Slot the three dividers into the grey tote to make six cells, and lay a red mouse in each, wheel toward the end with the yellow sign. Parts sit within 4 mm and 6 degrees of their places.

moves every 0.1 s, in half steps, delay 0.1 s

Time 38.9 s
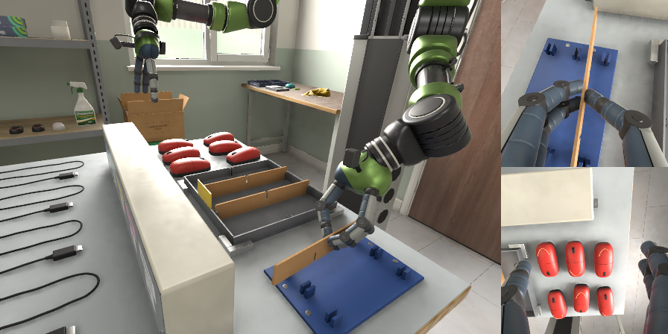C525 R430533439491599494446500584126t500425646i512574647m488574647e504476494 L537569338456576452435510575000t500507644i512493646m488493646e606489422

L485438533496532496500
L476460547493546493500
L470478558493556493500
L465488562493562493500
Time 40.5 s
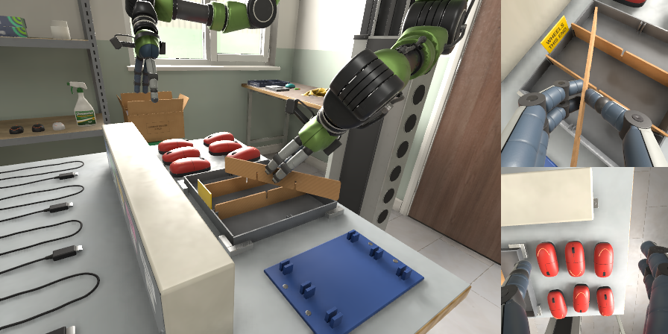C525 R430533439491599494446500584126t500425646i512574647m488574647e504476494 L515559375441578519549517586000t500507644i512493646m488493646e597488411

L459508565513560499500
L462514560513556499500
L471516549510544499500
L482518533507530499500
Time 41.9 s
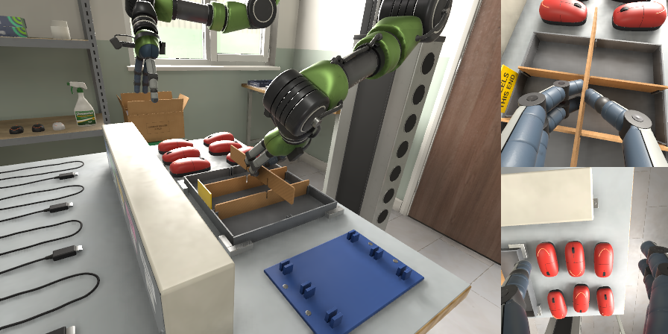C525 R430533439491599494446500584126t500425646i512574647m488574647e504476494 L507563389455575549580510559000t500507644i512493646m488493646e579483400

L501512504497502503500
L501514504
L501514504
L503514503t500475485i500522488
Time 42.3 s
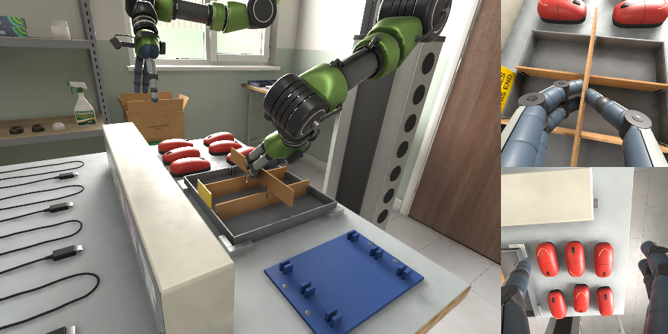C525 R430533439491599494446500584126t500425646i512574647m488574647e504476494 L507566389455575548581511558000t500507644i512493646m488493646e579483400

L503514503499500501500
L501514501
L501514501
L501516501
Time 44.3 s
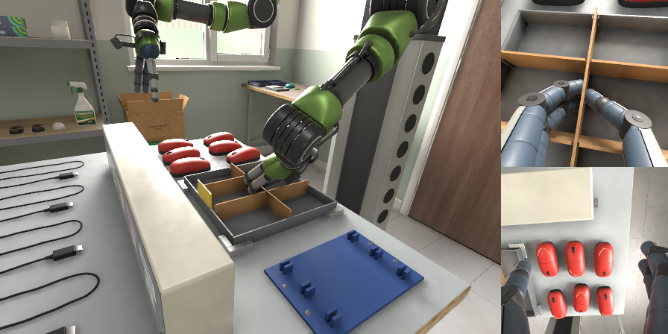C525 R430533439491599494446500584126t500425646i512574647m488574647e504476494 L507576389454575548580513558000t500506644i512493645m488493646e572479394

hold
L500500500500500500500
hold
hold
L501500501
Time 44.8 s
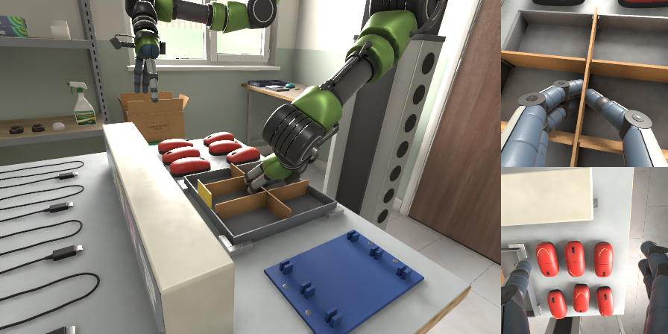C525 R430533439491599494446500584126t500425646i512574647m488574647e504476494 L507576389454575548581512558000t500507644i512493645m488493646e572479394

L501498501
hold
hold
hold
hold
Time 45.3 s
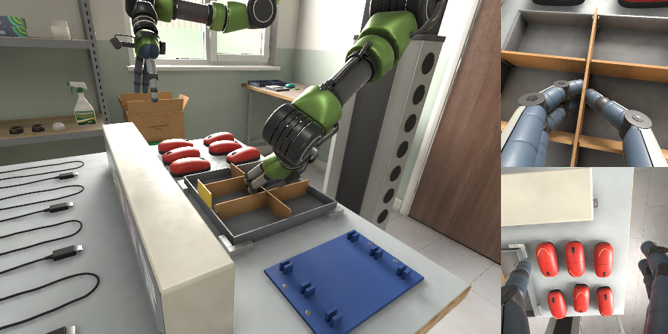C525 R430533439491599494446500584126t500425646i512574647m488574647e504476494 L507576389454575548581512558000t500507644i512493645m488493646e572479394

L501498501
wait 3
R514498503494500508500t500506500i500494500m500494500 L503504503t500484492i500515493m500516492
R530498505485498519500t500512500i500488500m500488500 L503508506t500496498i500504498m500504498
R559500511472498537500t500511500i500489500m500489500 Lt500501500i500499500m500499500
R587500514459496552500t500511499i500490499m500490499 Lt500502500i500498500m500498500
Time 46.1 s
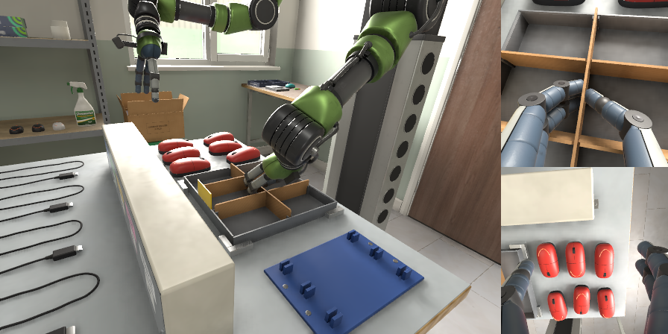C525 R431533439488599492445500584120t500431646i512567647m488567647e507478496 L507576389454575548581513558000t500507644i512492646m488493646e572479394

R615502518453496561500t500511499i500489499m500489499 L503504506t500503500i500497500m500497500
R634502520453496558500t500511500i500489500m500489500 L503496503t500505500i500496500m500495500
R645506524460496545500t500512500i500488500m500488500 L501484501t500506501i500495500m500494500
R649514522471494530500t500503500i500499500m500499500 L503470500t500506501i500495500
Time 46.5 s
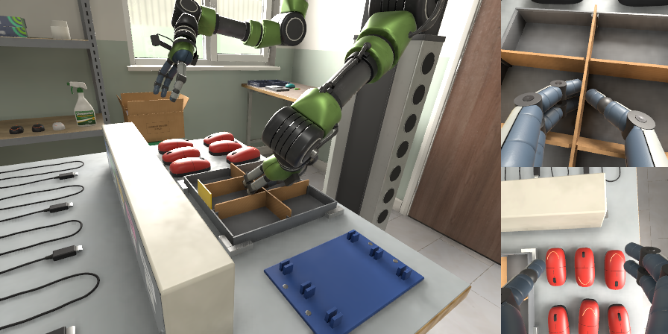C525 R446534441462588470443503582092t500445645i512554646m488554646e535488509 L507577389454575548581512558005t500510644i512489646m488489646e572479394

R648524521483492511500t500509500i500493500m500493500 L506452495493492498500t500512501i500488501m500489500
R644536519490492495500t500503500i500497500m500497500 L513438485483484497500t500519500i500481500m500482500
R638546519495490486500t500505500i500495500m500495500 L525432471466468496500t500525500i500475500m500476500
R634552518498490483500i500498500m500498500 L535432459453454497500t500526500i500474500m500474500
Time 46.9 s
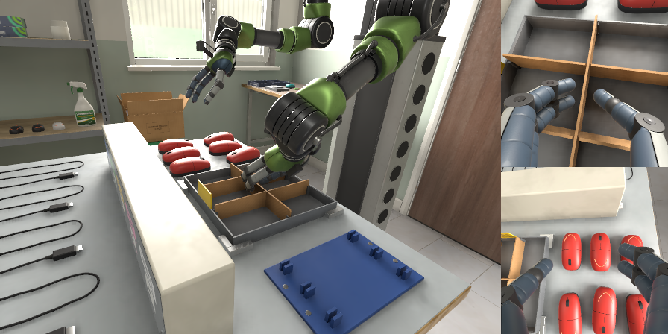C525 R468537443454579459440507580076t500454646i512547647m488547647e560488521 L507572388453577544579514560028t500523645i512477647m488478647e578483399

R628558517496490484500t500515499i500489500m500489500 L549434444445438499500i500482500
R623560517495492488500t500502500i500498500m500498500 L558434430442426502500
R601554515493494493500t500507500i500494500m500494500 L565432417447418505500
R577542513494496497500t500494500i500502500m500502500 L570430405457414510500
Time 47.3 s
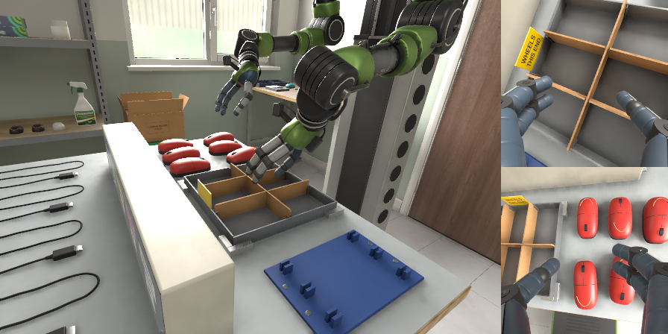C525 R489545446463581455437513576061t500463645i512540647m488540647e570485529 L513562379447585508560530574077t500548646i512453647m488454647e597489414

R548526507494496500500t500496500 L573430396473414515500
L573432391487418515500
L576434388502420514500
L576436385514424515500
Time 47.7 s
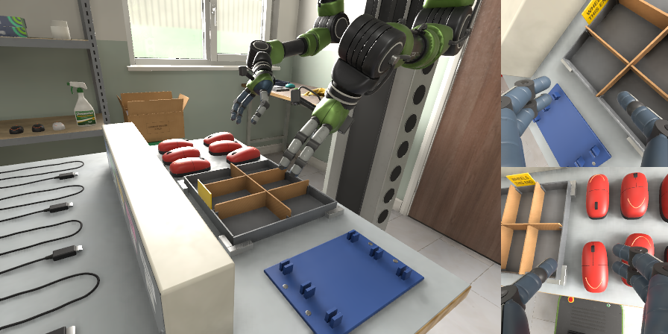C525 R499551447465580452435516575067t500458645i512541647m488541647e575483533 L524551363449580469521547586079t500549646i512452646m488452647e610489426

L578438384521426516500
L576440382522426518500
L576444385519428520500
L573450391511430523500
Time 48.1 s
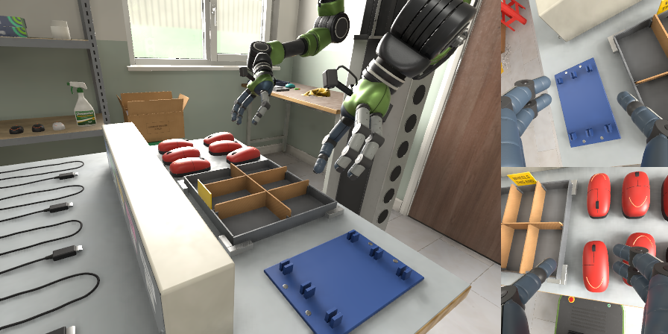C525 R499551447465580451435517574067t500457645i512541647m488541647e575483533 L535543347456579457486541590079t500549646i512452646m488452647e609489426

L561458410503442521500
L546468432499454517500
L530480459497472511500
hold
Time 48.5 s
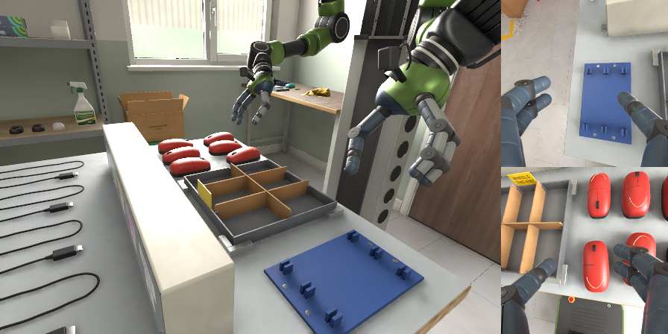C525 R499551447465580451435517574067t500457645i512541647m488541647e575483533 L546535329465577448448530580079t500549646i512452646m488452647e606489425

hold
hold
hold
hold
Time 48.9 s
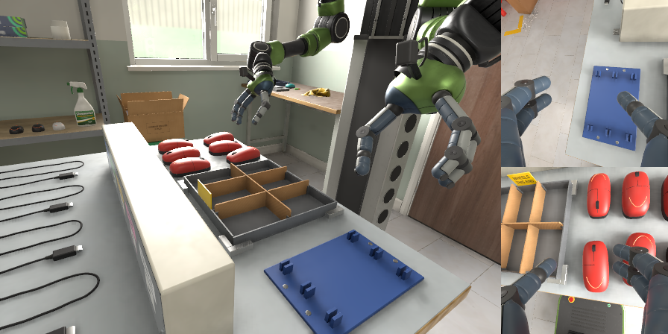C525 R499551447465580451435517574067t500457645i512541647m488541647e575483533 L548533326466576444442530576079t500549646i512452646m488452647e606489425

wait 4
R503502503 L501502501
R503516503e501516501 L501514501e500516500
R501532501e501532501 L501530501e500534500
R501544501e500546500 L501542501e500548500
R500542500e500546500 L500542500e500546500
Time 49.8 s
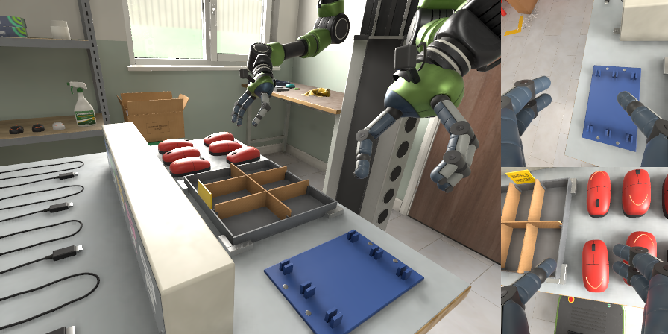C525 R499553447465580451435517574067t500457645i512541647m488541647e575485533 L548535326466576444442530576079t500549646i512452646m488452647e606491425

Le500532500
R501514501
L500504503
hold
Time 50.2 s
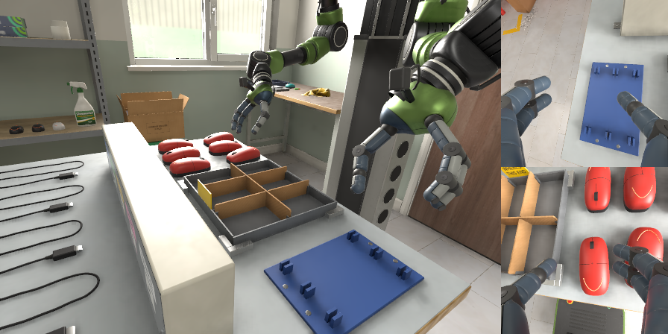C525 R499558447465580451435517574067t500457645i512541647m488541647e575490534 L548541326466576444442530576079t500549646i512452646m488452647e606497425

hold
L501500501
hold
R499500501501500499500t500503500i500497500m500497500
R500502500506500495500t500505500i500496500m500496500
R500508500513500491500t500502500i500498500m500498500
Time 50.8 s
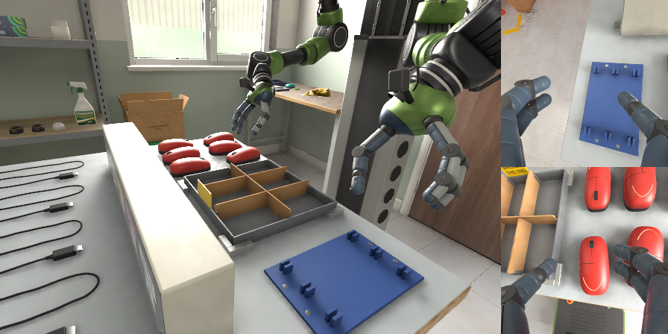C525 R499559447465580452435517574067t500458645i512541647m488541647e575491534 L548541326466576444442530576079t500549646i512452646m488452647e606497425

R500518497529500481500t500507499i500495499m500495499
R499528496542500472500t500501500i500499500m500499500
R496534496554502464500t500499500
R495538494561502460500
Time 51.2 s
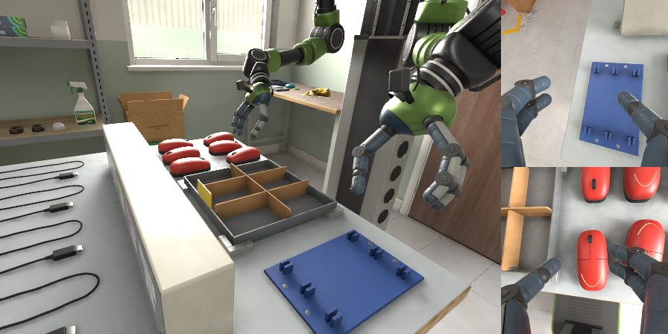C525 R499560447470586459436514576058t500463645i512537646m488537646e570492532 L548541326466576444442530576079t500549646i512452646m488452647e606497425

R495542494559502461500
R496544496552502465500
R499544499539502475500
R500544500525500482500t500503500i500497500m500497500
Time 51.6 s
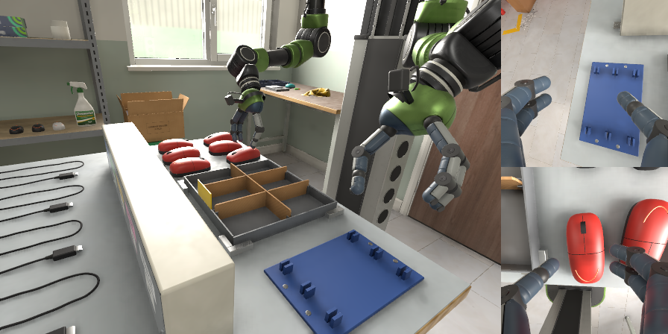C525 R499567447489599487438503579060t500461645i512538647m488538647e556496522 L548541326466576444442530576079t500549646i512452646m488452647e606497425

R501538501t500505500i500495500m500495500
R501530501i500495500m500495500
R501518501t500505500i500495500m500495500
Rt500505500i500495500m500495500
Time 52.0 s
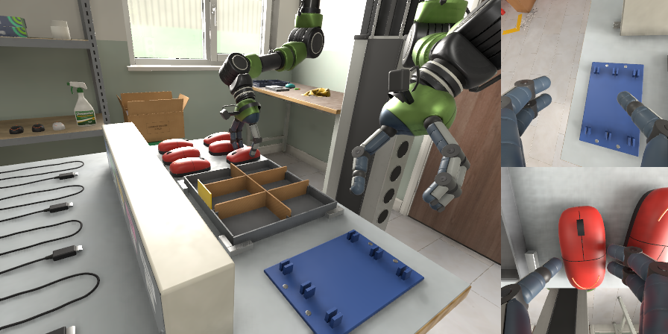C525 R499574447499600502439498579054t500464645i512535647m488535647e550497517 L548541326466576444442530576079t500549646i512452646m488452647e606497425

Rt500505500i500495500m500495500
Rt500499500i500495500m500499500
Rt500510498i500492498m500492498
Rt500522494i500484496m500483496
Rt500532488i500476493m500475493
R501492501i500477493m500476493
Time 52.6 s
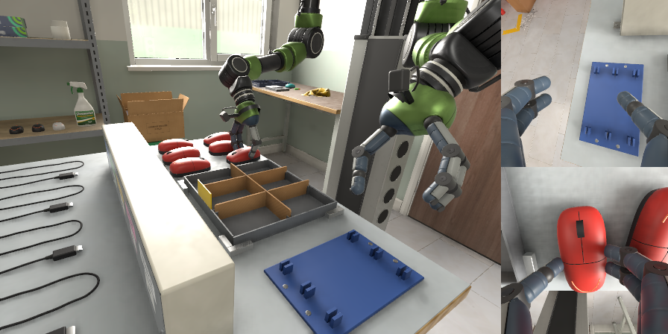C525 R499576447499600502439498579046t500468645i512530647m488531646e549497517 L548541326466576444442530576079t500549646i512452646m488452647e606497425

R501480501497500503500t500531488i500475492m500475492
R501456501491500508500t500530489m500474492
R504432499480500513500
R513418485470502520500
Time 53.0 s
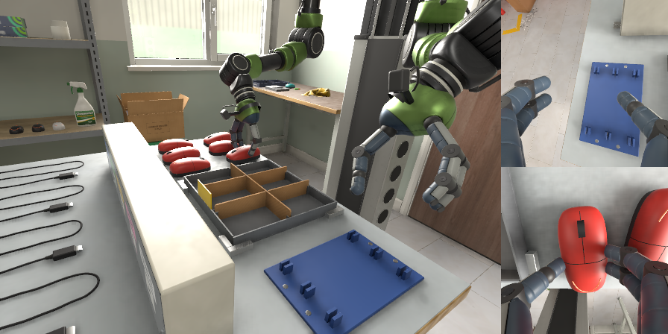C525 R499573447498600500439498579044t500470644i512530646m488531646e551497518 L548541326466576444442530576079t500549646i512452646m488452647e606497425

R525416466460502524500
R539428436453502522500
R550442413450502519500
R558454395449502512500
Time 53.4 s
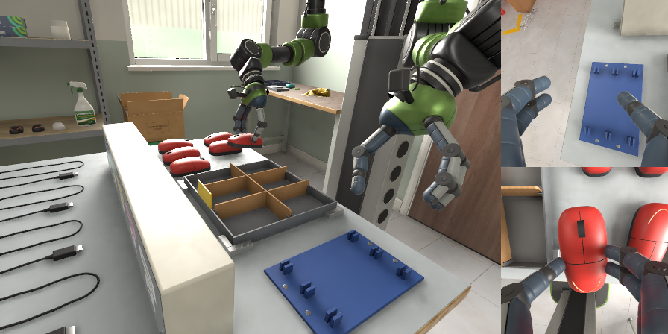C525 R501561442486597482439506579044t500470644i512530646m488531646e559495526 L548541326466576444442530576079t500549646i512452646m488452647e606497425

R561464386452502507500
R564470381458502498500
R564478378468502495500
R564484375482502489500
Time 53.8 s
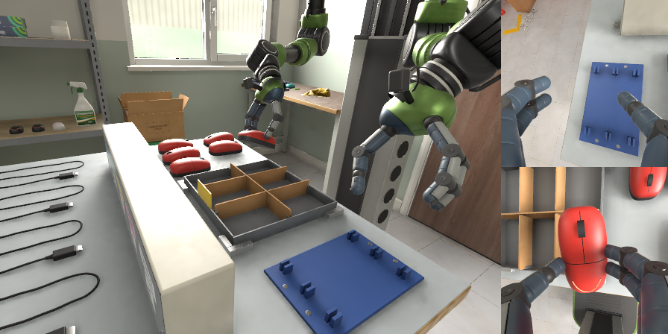C525 R510555424481589458439523576044t500470644i512530646m488531646e558495531 L548541326466576444442530576079t500549646i512452646m488452647e606497425

R565490374496502484500
R563496373515504481500
R561500378530504480500
R555504386543504482500
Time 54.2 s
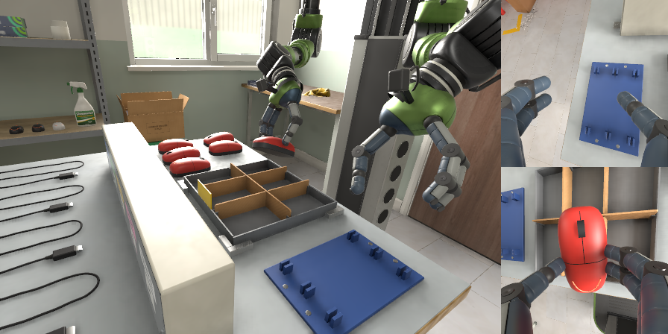C525 R519553407485587453442531575044t500470644i512530646m488531646e550496522 L548541326466576444442530576079t500549646i512452646m488452647e606497425

R550506396550504483500
R544508407554504485500
R538510418554504488500
R531518436546504490500
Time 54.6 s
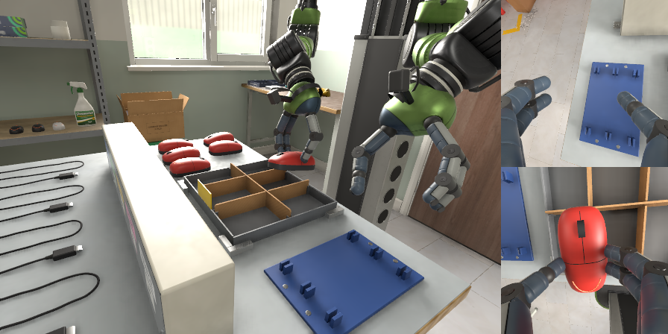C525 R528555387495597478446516583044t500470644i512530646m488531646e543495498 L548541326466576444442530576079t500549646i512452646m488452647e606497425

R523528454536502494500
R515532475523502495500
R507530490
R503520500
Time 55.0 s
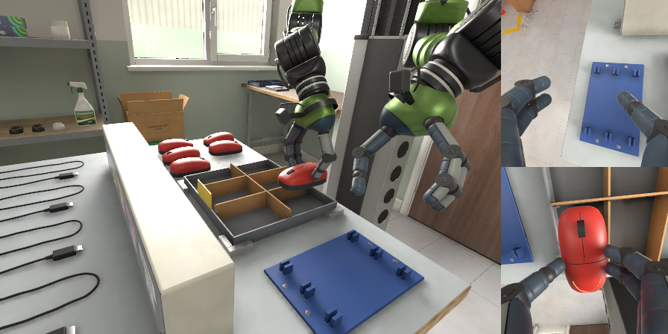C525 R532559379499600500448499585044t500470644i512530646m488531646e540489478 L548541326466576444442530576079t500549646i512452646m488452647e607497425

hold
hold
hold
R500498500
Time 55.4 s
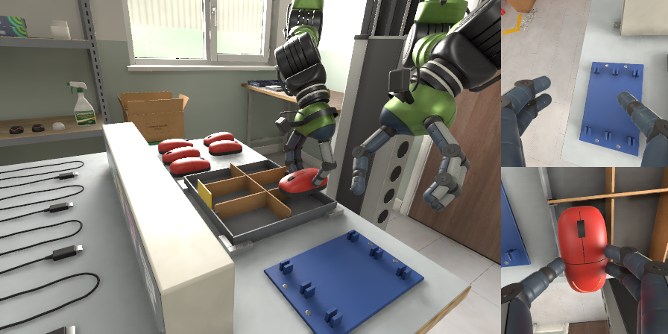C525 R533562379499600502448498585044t500470644i512530646m488531646e540488476 L548541326466576444442530576079t500549646i512452646m488452647e607497425

hold
hold
R501502501501500501500
R501508501504500504500
R501518499508500506500
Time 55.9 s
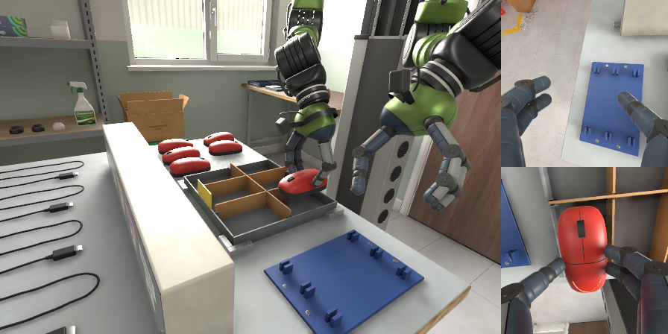C525 R533562378499600502448497585044t500470644i512530646m488531646e540488476 L548541326466576444442530576079t500549646i512452646m488452647e607497425

R503528497514500509500
R504534496514500509500
R503534494514500509500
R501530499
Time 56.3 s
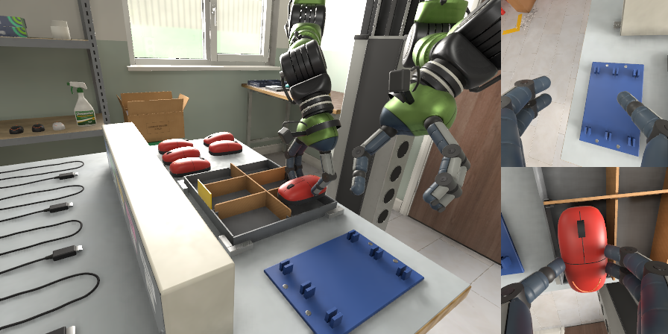C525 R533567378495599509448490585044t500470644i512530646m488531646e540485471 L548541326466576444442530576079t500549646i512452646m488452647e607497425

R501526501
R501524504
R501522504
R500518503
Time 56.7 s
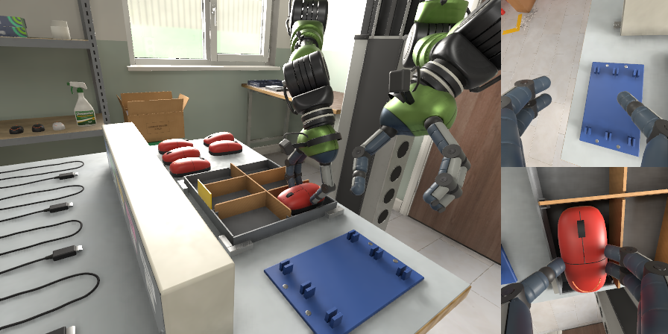C525 R533571378493599512449486585044t500470644i512530646m488531646e540483466 L548541326466576444442530576079t500549646i512452646m488452647e607497425

R500512500
R501508501
hold
hold
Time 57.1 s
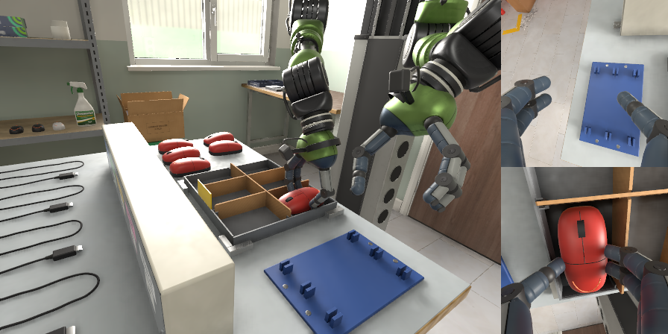C525 R533574377493599512449486585044t500470644i512530646m488531646e540482464 L548541326466576444442530576079t500549646i512452646m488452647e607497425

hold
R500498503
hold
Rt500517496i500486497m500485497
R500496503t500502500i500499500m500499500
R500494503t500499500i500501500m500501500
R500492503t500498500i500502500m500502500
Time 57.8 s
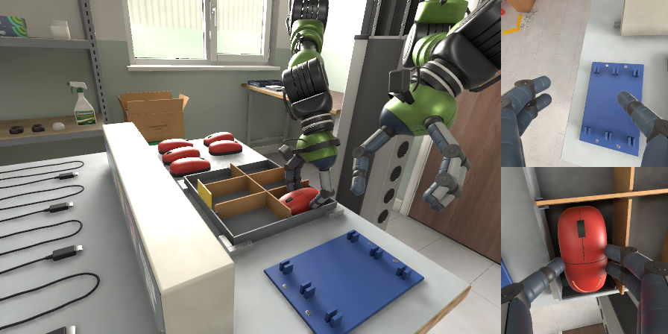C525 R533574377493599512449486585046t500469645i512531647m488532647e540482464 L548541326466576444442530576079t500549646i512452646m488452647e607497425

R501492501t500497500i500502500m500502500
R501492501
R501488501i500503500
R501478501
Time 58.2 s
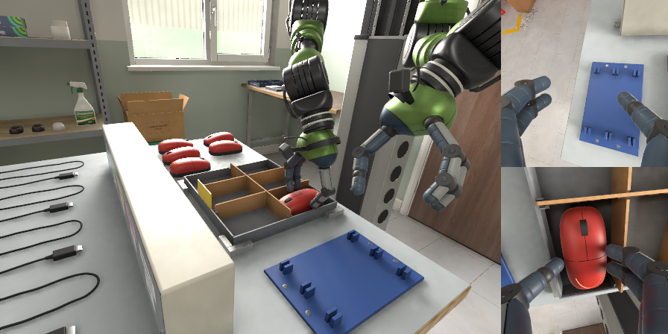C525 R533573377493599512449486585050t500466645i512533647m488534647e540482465 L548541326466576444442530576079t500549646i512452646m488452647e607497425

R500464506499496501500t500493501i500508500m500507500
R498448513493492501500t500492501i500508500m500508500
R492440527483480502500
R484446545472464505500t500496500
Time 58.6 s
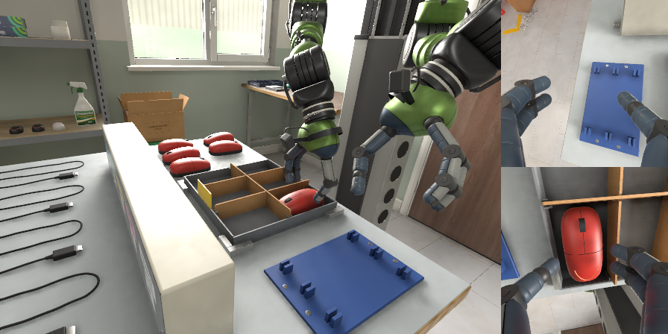C525 R533567378492599510447487584063t500460646i512540647m488540647e540484468 L548541326466576444442530576079t500549646i512452646m488452647e607497425

R476458566459446508500
R470470580450432514500
R466478589447424519500
R464480594448420526500
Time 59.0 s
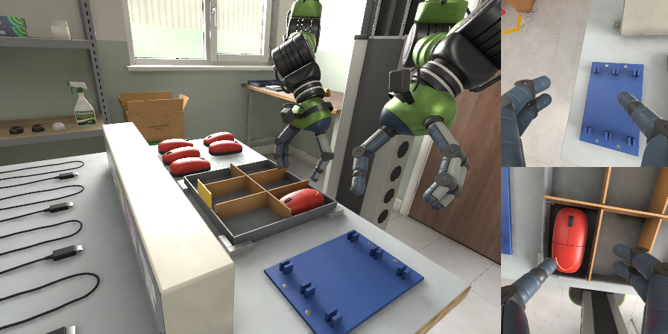C525 R529561387488598486426501567068t500457646i512542647m488542647e541492487 L548541326466576444442530576079t500549646i512452646m488452647e607497425

R464482596453418535500
R463484598460418542500
R462486601469418548500
R461488602478418553500
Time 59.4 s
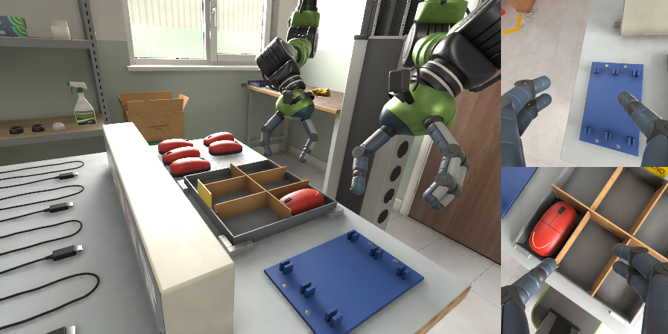C525 R522558401484588456404496529068t500457646i512542647m488542647e545496508 L548541326466576444442530576079t500549646i512452646m488452647e606497425

R460488603491420558500
R458490605501422562500
R458492605513424564500
R458494605522426564500
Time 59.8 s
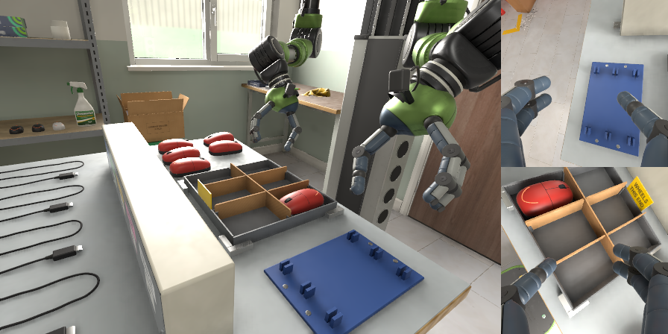C525 R517556414480580443405471493068t500457646i512542647m488542647e550497521 L548541326466576444442530576079t500549646i512452646m488452647e606497425

R458496602532428563500
R457498600540428561500
R457498598547430560500
R458500596552430556500
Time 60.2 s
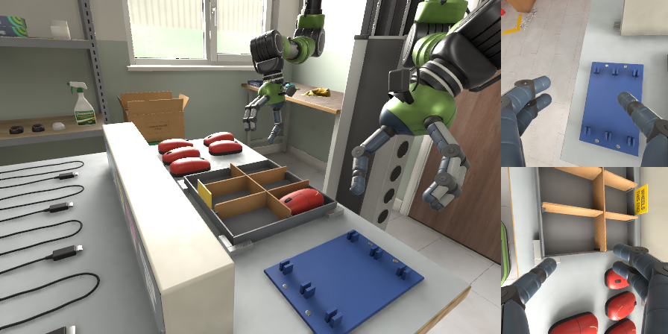C525 R509556432475580446435445448068t500457646i512542647m488542647e554496527 L548541326466576444442530576079t500549646i512452646m488452647e606497425

R458502596555430553500
R458504596556428549500
R457506598556426543500
R457506598557424540500
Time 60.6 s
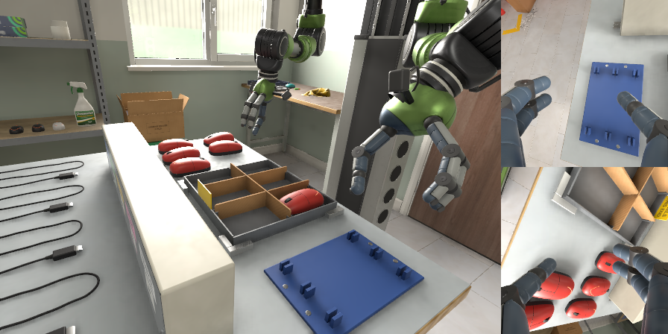C525 R503556447471586459477452416068t500457646i512542647m488542647e556495530 L548541326466576444442530576079t500549646i512452646m488452647e606497425

R456508596554422534500
R457510598551422532500
R460510589543428526500
R469508572533442521500
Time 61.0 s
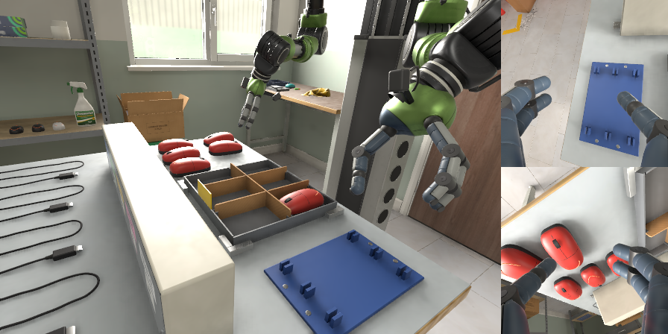C525 R496558462470591471522477405068t500457646i512542647m488542647e559494535 L548541326466576444442530576079t500549646i512452646m488452647e606497425

R478504550522458515500
R488502528514476509500
hold
hold
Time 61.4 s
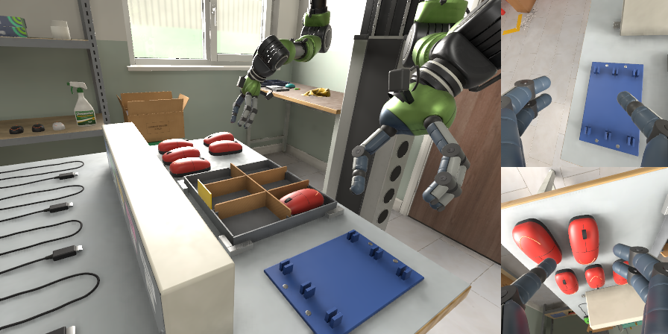C525 R492558470469592475544491411068t500457646i512542647m488542647e563492539 L548541326466576444442530576079t500549646i512452646m488452647e606497425

hold
hold
R494506497503500494500t500503500i500497500m500497500
R488512492508500488500t500504500
R475524482515500475500t500512498i500491499m500491499
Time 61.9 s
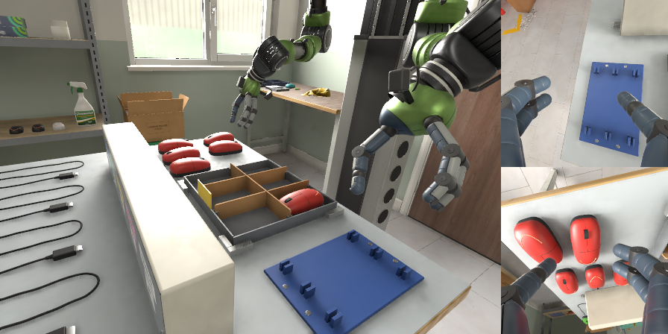C525 R492559470470592476545492411067t500457646i512542647m488541647e563492539 L548541326466576444442530576079t500549646i512452646m488452647e606497425

R464534473524500464500t500503500i500497500m500497500
R455542466530500456500t500499500i500499500m500499500
R450544461533498453500i500502500m500502500
R456544467528498457500
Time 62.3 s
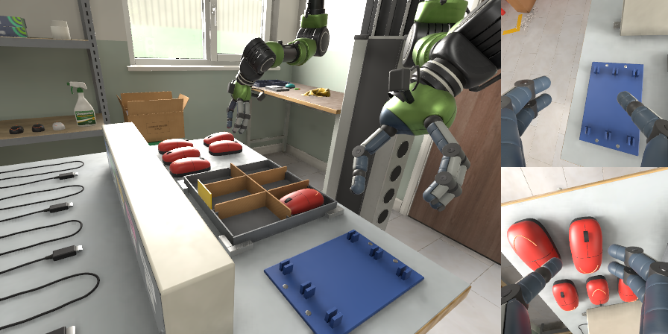C525 R489563467482597484544493410055t500464645i512536647m488536646e556496526 L548541326466576444442530576079t500549646i512452646m488452647e606497425

R466544475522498465500
R479542487515500478500
R490540493t500504500i500496500m500496500
R496532498t500505500i500495500m500495500
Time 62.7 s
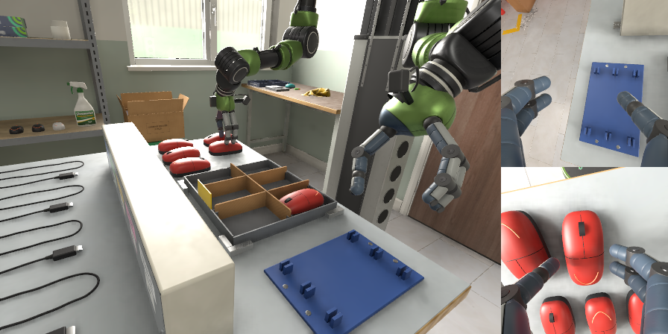C525 R482571462505600500544497410060t500461645i512538646m488538646e543497510 L548541326466576444442530576079t500549646i512452646m488452647e606497425

R500524500t500505500i500495500
Rt500505500i500495500m500495500
Rt500505500i500495500m500495500
Rt500500501i500495500m500499500
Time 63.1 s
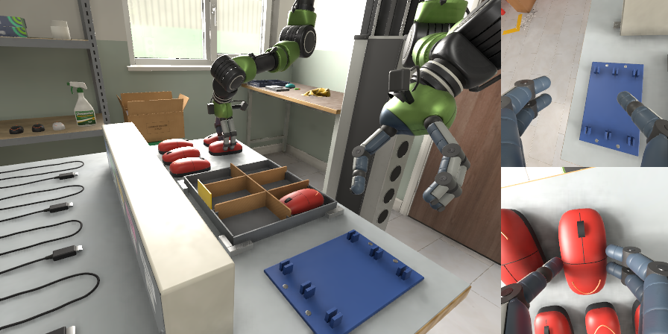C525 R481576462507600501544498410050t500466645i512533647m488533646e541496507 L548541326466576444442530576079t500549646i512452646m488452647e606497425

Rt500501500i500499500
Rt500512497i500492498m500491498
Rt500525492i500484496m500482496
Rt500532488i500476493m500475493
R501492501
R501478501497500503500i500476493m500475493
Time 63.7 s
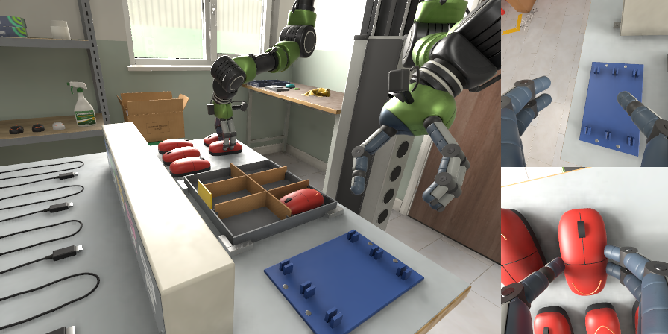C525 R481576462507600501544498410044t500469645i512530646m488531646e541496507 L548541326466576444442530576079t500549646i512452646m488452647e606497425

R503454503490500512500
R504432502484504523500
R512422495473514533500
R519422485468528536500
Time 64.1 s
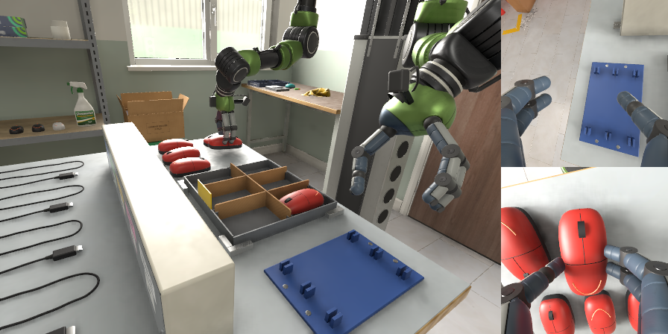C525 R481569462500600496543496410044t500470644i512530646m488531646e544497511 L548541326466576444442530576079t500549646i512452646m488452647e606497425

R528436471462548530500
R534450457460564521500
R537464446456574511500
R542470442452578501500
